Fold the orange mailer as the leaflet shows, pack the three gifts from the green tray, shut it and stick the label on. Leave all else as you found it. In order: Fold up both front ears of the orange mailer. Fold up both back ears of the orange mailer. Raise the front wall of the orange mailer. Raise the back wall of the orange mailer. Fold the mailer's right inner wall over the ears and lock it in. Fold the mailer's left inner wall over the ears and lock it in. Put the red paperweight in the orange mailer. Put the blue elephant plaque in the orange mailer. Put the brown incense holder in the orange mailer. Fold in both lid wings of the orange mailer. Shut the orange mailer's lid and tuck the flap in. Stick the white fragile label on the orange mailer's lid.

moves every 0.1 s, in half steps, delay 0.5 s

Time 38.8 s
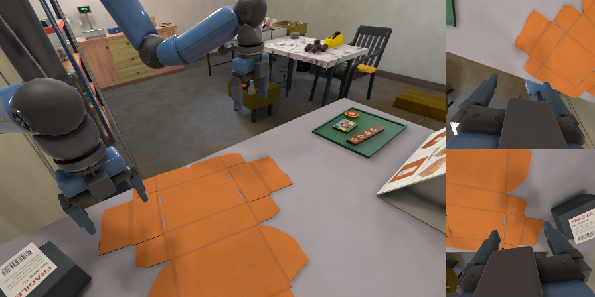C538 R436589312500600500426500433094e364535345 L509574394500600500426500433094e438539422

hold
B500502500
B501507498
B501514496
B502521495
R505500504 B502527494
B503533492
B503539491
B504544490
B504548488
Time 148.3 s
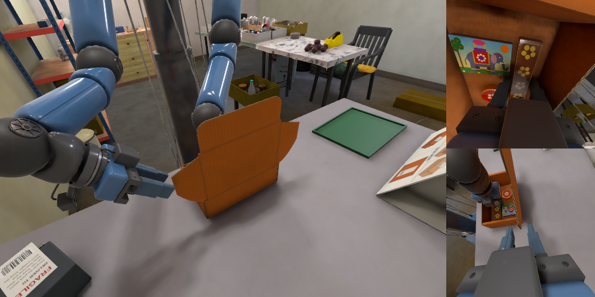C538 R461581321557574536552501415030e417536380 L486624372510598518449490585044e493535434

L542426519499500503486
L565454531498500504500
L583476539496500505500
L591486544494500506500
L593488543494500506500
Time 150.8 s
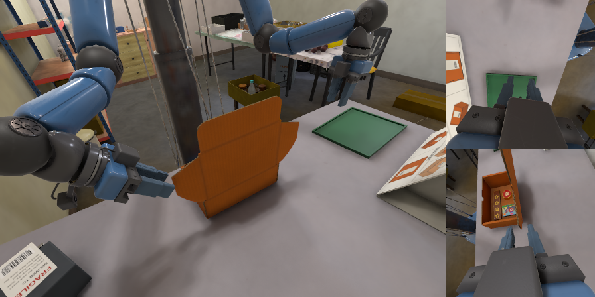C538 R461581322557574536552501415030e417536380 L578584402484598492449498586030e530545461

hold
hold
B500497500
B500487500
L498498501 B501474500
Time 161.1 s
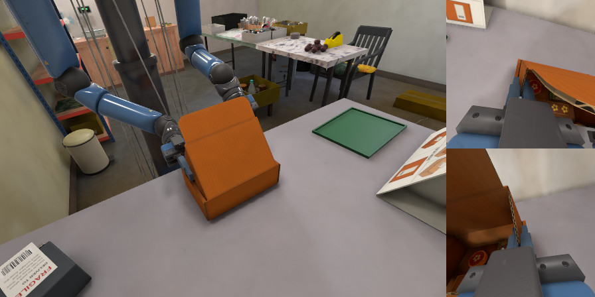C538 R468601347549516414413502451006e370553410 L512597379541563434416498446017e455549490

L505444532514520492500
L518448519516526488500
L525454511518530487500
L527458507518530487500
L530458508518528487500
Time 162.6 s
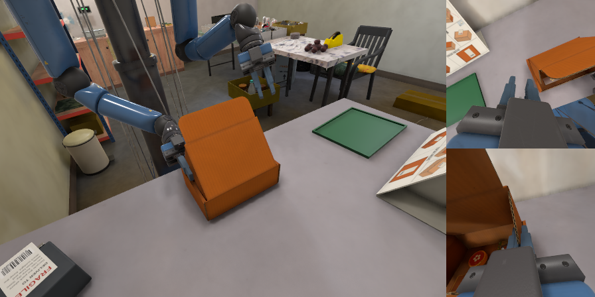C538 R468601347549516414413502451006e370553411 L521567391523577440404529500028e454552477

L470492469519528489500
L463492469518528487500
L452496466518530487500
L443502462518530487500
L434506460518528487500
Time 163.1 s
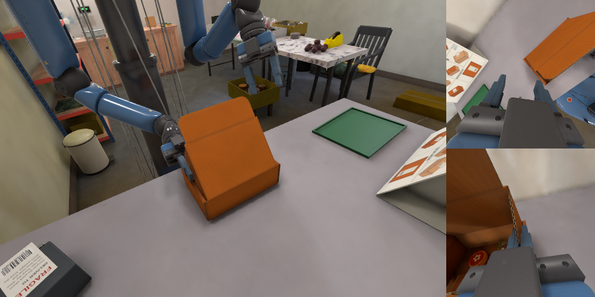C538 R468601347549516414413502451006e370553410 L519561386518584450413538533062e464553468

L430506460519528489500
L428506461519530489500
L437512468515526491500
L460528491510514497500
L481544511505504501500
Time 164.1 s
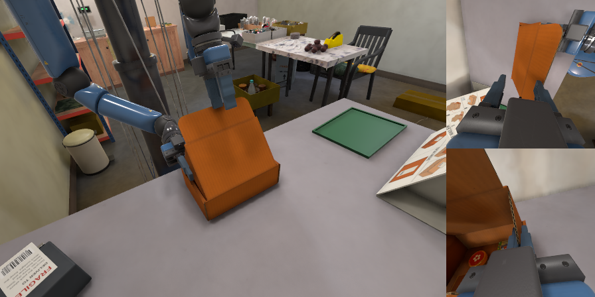C538 R468601347549516414413502450006e370553410 L490564368517594471451534581061e469552451

L511542484506500503500
L515534477505500504500
L516528476505500504484
L511520487
L503514498
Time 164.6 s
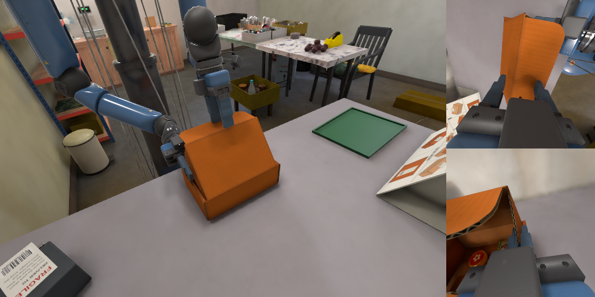C538 R468601347549516414413502451006e370553411 L488578370513597478450525583062e468553455

hold
hold
hold
L499502503500498500497
hold
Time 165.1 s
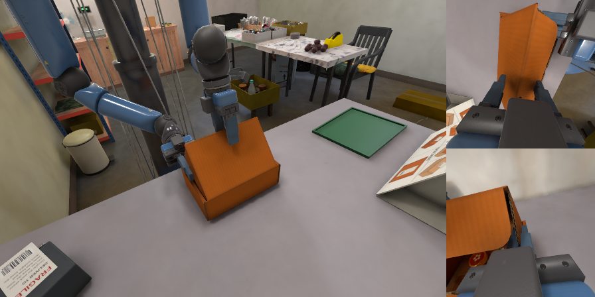C538 R468601347549516414413502451006e370553411 L491586366509598484450518585062e470552450

R499498498 L500502504
hold
hold
hold
R500500500500500500500 L500500500500500500500
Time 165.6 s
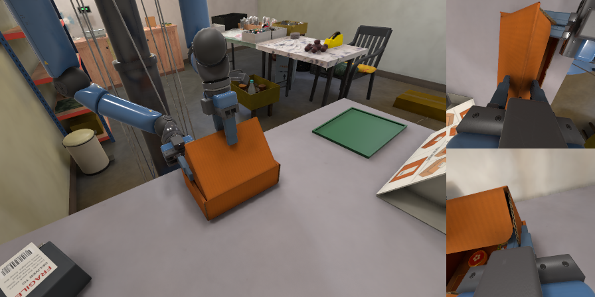C538 R468601347549516414413502450006e370553410 L491587366510598484449519584045e470552451

hold
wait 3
R500500500500500500516
hold
hold
hold
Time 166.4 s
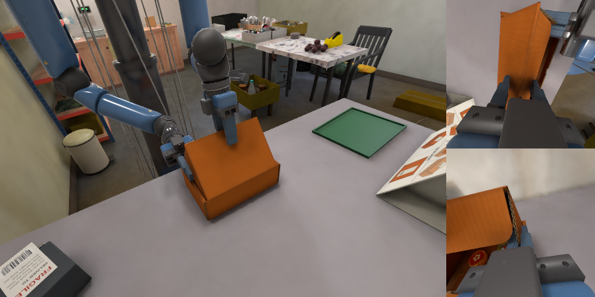C538 R468601347550516415413502450006e370553411 L491587366510598484449520584044e470552451

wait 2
R492498514497500499500
R479498536496502498500
R470498551498502497500
R462498557502502496500
R463500540512502497500
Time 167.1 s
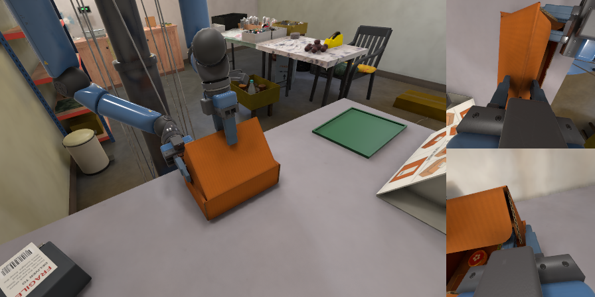C538 R468601347550516415413502450022e370553411 L491587366510598483449520584044e470552451

R472502512526502496500
R478502494533502497500 L501504502496500498497
R481502491536502497500 L501512502487500494500
R482502492536504497500 L500522504479500489494
R482502492534504498500 L498530508475500485500
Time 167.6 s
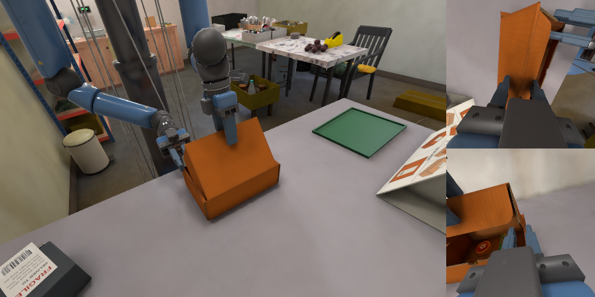C538 R461601359549515414413505451022e364553410 L491587366510598483449520584044e470552451

R482502492535502500500 L497532511471500482497
R482502492537502499500 L496534509468500482500
R481502491536502497500 L496534509470500481497
R478502490536502497500 L498534508474500483500
R467502480535502496500 L498530508479500489500
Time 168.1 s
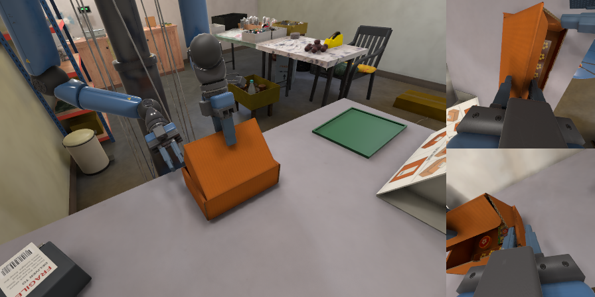C538 R455601357547540422412522458022e353551412 L491589367516595473451532581038e468553457

R449500465533504492500 L499528505486500492500
R435498453529504490500 L496524509499500498512
R431496446524504490500 L494522513514500508500
R428496445522504489500 L491518517525500515522
R428494445522502489500 L491514519529500518500
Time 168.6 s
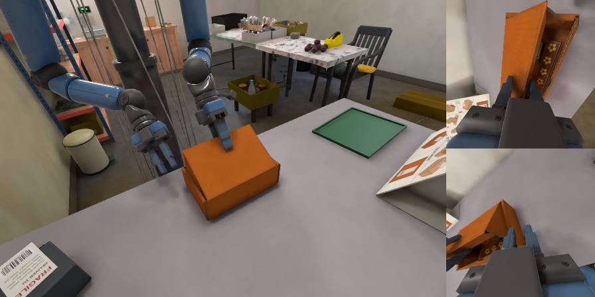C538 R448602355547563439412536469022e348549419 L489597369531580448459560568033e466552478

R428494445522502489500 L490508518531500517526
R425494444522504489500 L490506515532500518500
R421494442522504489540 L491506512532500518500
R419494438523504488540 L493510511533500520500
R418496439524504490540 L494510510532500518500
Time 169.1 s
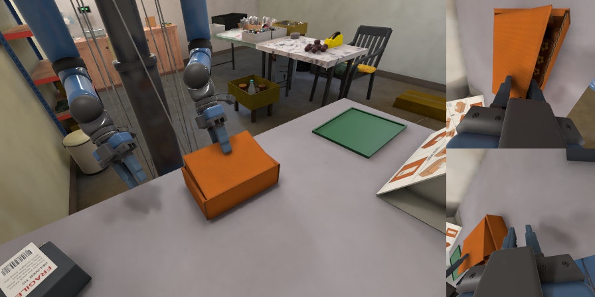C538 R430601341552572454415550484022e356548435 L487602373527585455456553573046e466552480

R419496441524504490540 L495510508529500518500
R419494441524504490540 L496510505525500515500
R420492440524504490500 L498510504519500512500
R420492440524504490500 L498514501514500508500
R419494441524504490500 L498516501
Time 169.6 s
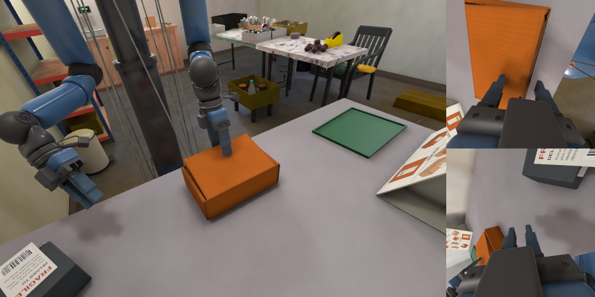C538 R409599325559574468421562498022e373552426 L485604376511598481450521584065e466553467

R422496444523504488500 L500510500
R435502450524504486500 L503482501
R453510463523504484500 L515456498
R475516482518502483500 L550452491497500499500
R496518498511500487500 L585460487497500499460
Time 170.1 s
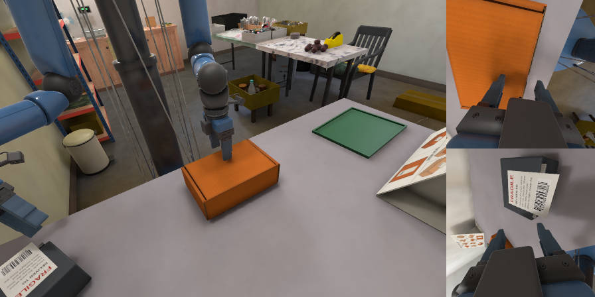C538 R386597309566573483429568515068e371553398 L485607377500600500449500586064e469553456

R504510502506500494500 L602468484496500498460
L600476488496500498460
L580482490
L556486492499500498460
L526492496499500498463
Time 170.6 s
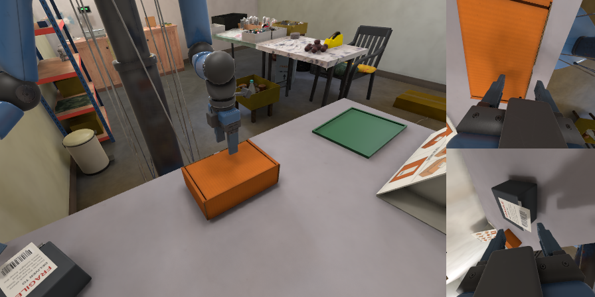C538 R373599299577564495440574531068e359545375 L492599376500600499449501586064e470553454

L506496499
hold
hold
R500500500
hold
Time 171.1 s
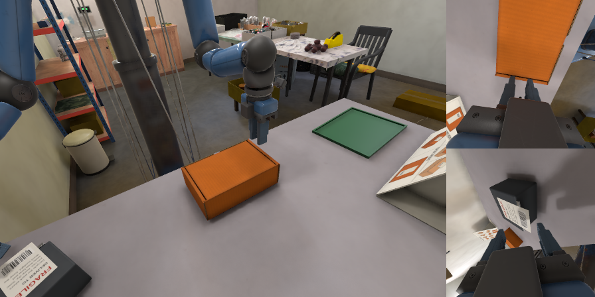C538 R374600299578563496441574532068e358544373 L513594373501600497449503586022e477551445

hold
R500500500
R506504499
R514508496499502498500
R520512495 L500500500
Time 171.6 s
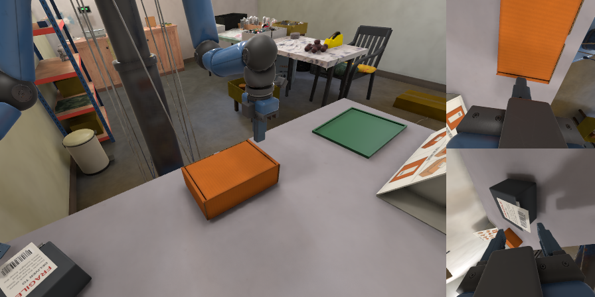C538 R374600299578563496441574532068e358544373 L513593373501600497449503586000e477550445

R522512494
R518508494
R510506494
hold
R502500499
R501498502500500500460
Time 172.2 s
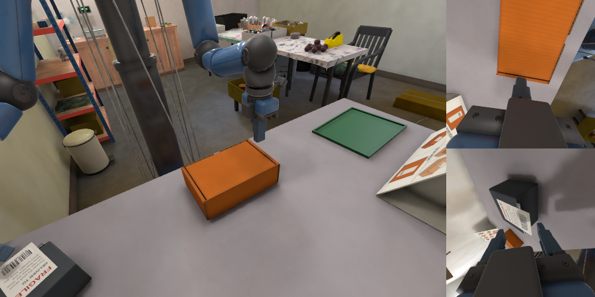C538 R376602299578562496442575533068e359544373 L513593373501600497449503586000e477550445

R501498502500500500460
R500500500500500500460
hold
R500500500500500500460
R500498500500500500460
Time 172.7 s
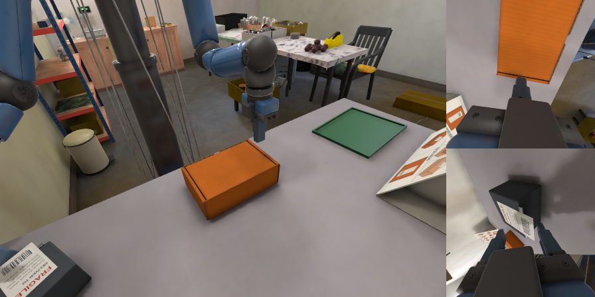C538 R379604297578562495442575532068e360544372 L513593373501600497449503586000e477550445

R500498500500500500469
hold
hold
hold
hold
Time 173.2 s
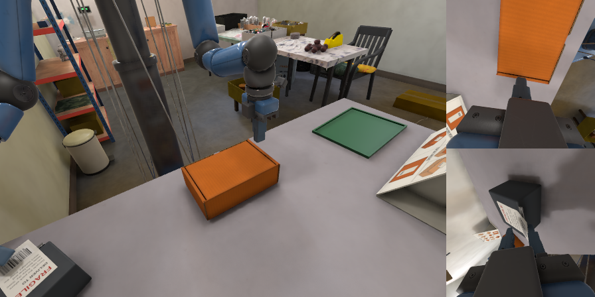C538 R379604297578562496442575533023e360544372 L513593373501600497449503586000e477550445

hold
hold
hold
R503500501
hold
hold
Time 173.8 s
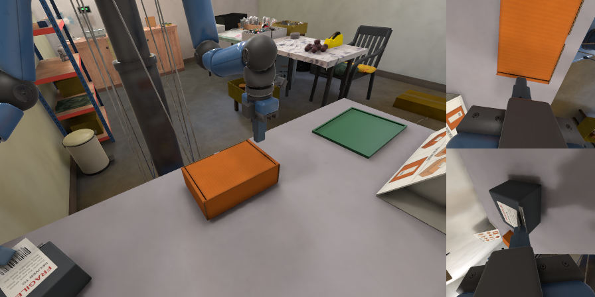C538 R379603297578563496442575532000e360544372 L513593373501600497449503586000e477550445

R504486500
R508468498
R511448496
R516434495
R528424500500502500500
R543424510500504500500
R564450530500508500500
R580480548499510498500
R589496556501512497500
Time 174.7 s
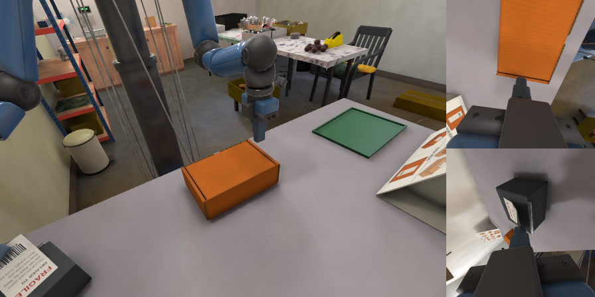C538 R380597297578563496442575532000e361545373 L513593373501600497449503586000e477550445

R588500555501512497500
R587500553499512498500
R587500553500514500500
R586500556502514499500
R586500556501512497500
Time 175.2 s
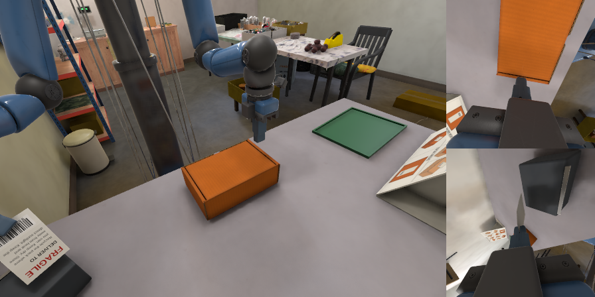C538 R394582302577563491443574535000e368550385 L513594373501600497449503586000e477550445

R585500554499512498500
R585500554500512500500
R585500554500512500500
R585500554499512498500
R587500553499512498500
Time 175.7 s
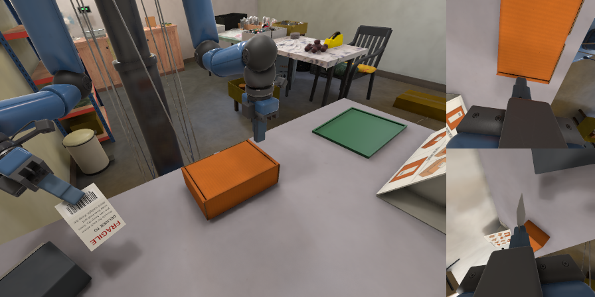C538 R419582317575563482448574543000e374553408 L513593373501600497449503586000e477550445

R587500553500514500500
R587500553500514500500
R588498555499512498500
R588500555499512498500
R587500553502512499500
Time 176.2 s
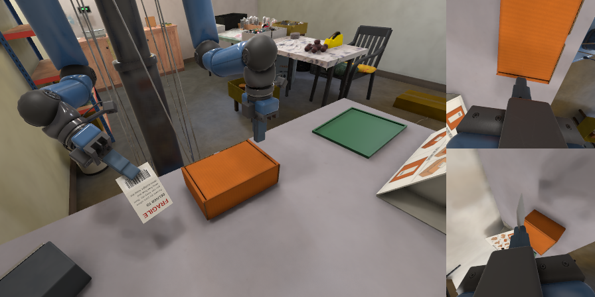C538 R443582333573563473454574548000e369552422 L513593373501600497449503586000e477550445

R587500553502512499500
R583502551500512500500
R561512540500508500500
R535518524502504499500
R513514511502502499500
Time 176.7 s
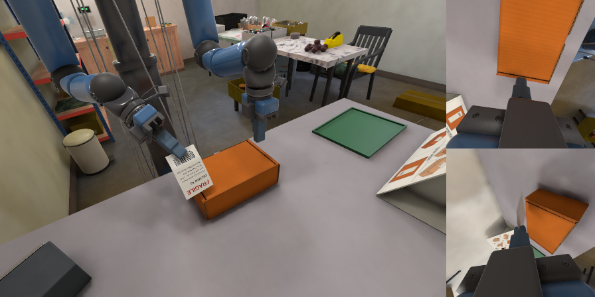C538 R467582348569562463461575553000e363552418 L513593373501600497449503586000e477550445

R502504503
hold
hold
hold
hold
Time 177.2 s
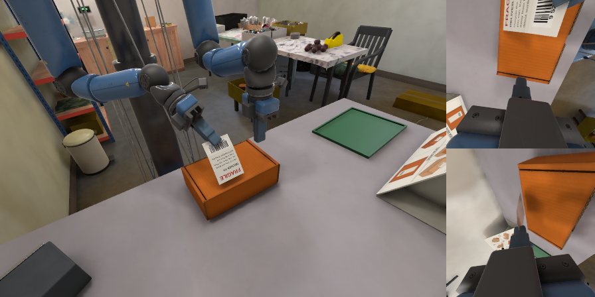C538 R485584359565563457466575557000e372553411 L514594373501600497449503586000e477550445

R498510504
R492522510
R487530517
R485532523 L496500498
R488534523 L480504482
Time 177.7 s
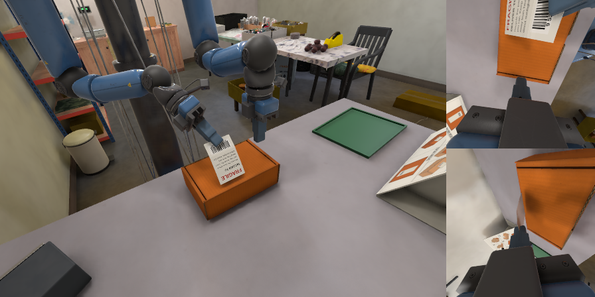C538 R486585360565563458466575557000e372553411 L513593373501600497449503586000e477550445

R489536521 L462508464
R490538515 L445512447502498499500
R490542511 L433514435
R494534506 L429514431
R498524504 L432516436500500500500
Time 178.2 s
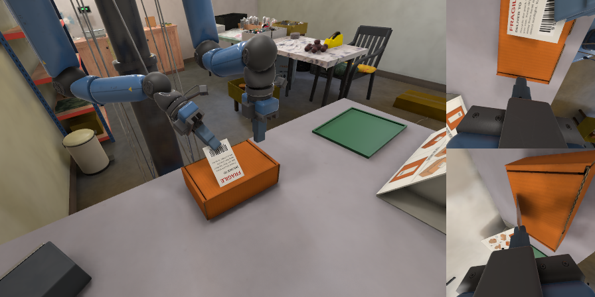C538 R483591363565563458466575557000e369553411 L513594373501600497449503586000e477550445

R499512503 L452524454
L474534476
L490538492
L499536498
L500528500
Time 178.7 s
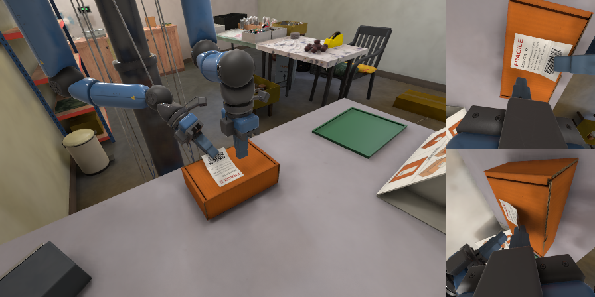C538 R481601367565563458466575557000e366553412 L498597358502600498448503585000e475548435

R500500500500498500514 L500520500
L500514500
hold
R501498502500500500500
hold
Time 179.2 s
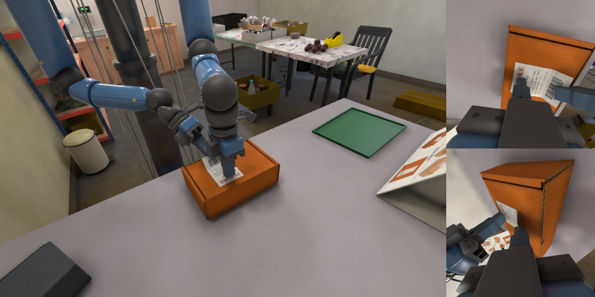C538 R481603367565563457466575557000e366553412 L491606351502600498448503585000e474546430

R500498500
hold
hold
hold
hold
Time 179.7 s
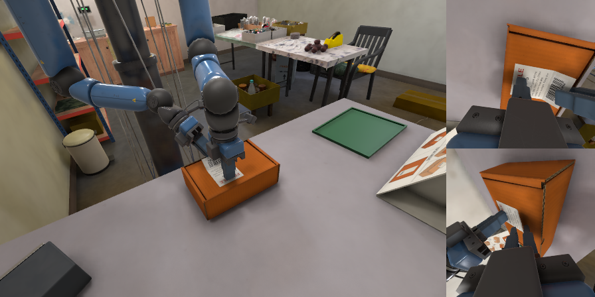C538 R481603367565562457466575557014e366553412 L491607351502600497448503585000e474546430

R501502497
R501502495
hold
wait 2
R493492504
R479480508
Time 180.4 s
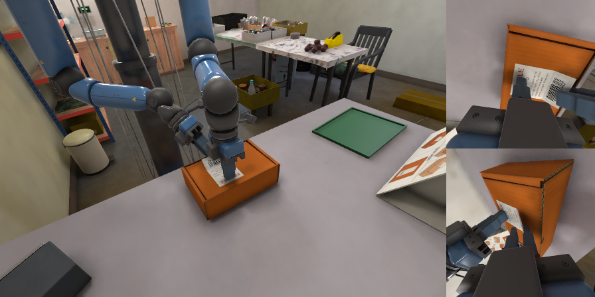C538 R481603367565562457466575557014e366553412 L491607351502600497448503585000e474546430

R464468503
R453458491 L501510502
R442450472 L499496503
R436446454500500500540 L495482508
R434442451500500500540 L483476526
